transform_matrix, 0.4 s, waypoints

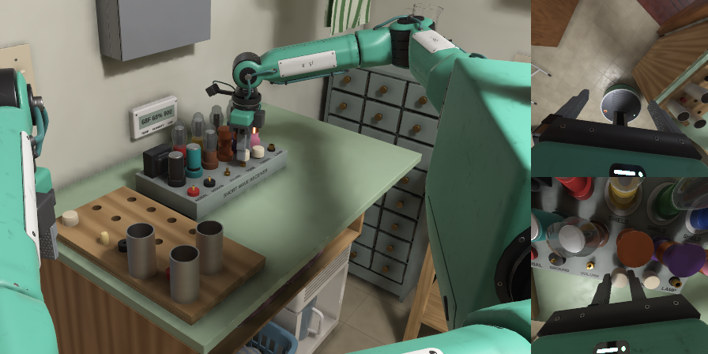R 494 -599 990, 1 0 -100, -10 -100 0, 31. L 622 135 1165, 0 0 -100, 0 -100 0, 110. Base. Camera 310 555 1572, 9 -87 -49, -99 -14 6
right matrix: 0.995 -0.095 0.007 0.494 -0.095 -0.995 0.001 -0.599 0.007 -0.002 -1.000 0.990; gripper: 0.031
left matrix: 1.000 0.000 -0.002 0.622 0.000 -1.000 0.001 0.135 -0.002 -0.001 -1.000 1.165; gripper: 0.110
base: 0.000 0.000 0.000

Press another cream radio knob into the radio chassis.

right matrix: 0.995 -0.095 0.007 0.493 -0.095 -0.995 0.001 -0.600 0.007 -0.001 -1.000 0.986; gripper: 0.000
left matrix: 1.000 0.000 -0.001 0.622 0.000 -1.000 0.001 0.135 -0.001 -0.001 -1.000 1.165
